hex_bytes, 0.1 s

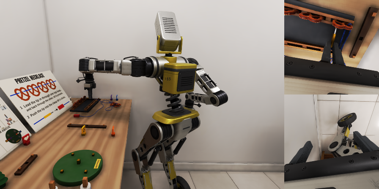R 398 547 1194, 2 100 1, 27 0 -96, 110. L -402 377 1199, 0 100 0, 5 0 100, 7. Base. Camera 1208, 1 27 96, 100 -4 0

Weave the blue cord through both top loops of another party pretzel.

80080080080080080000082280D7F4800800800FFF800800800
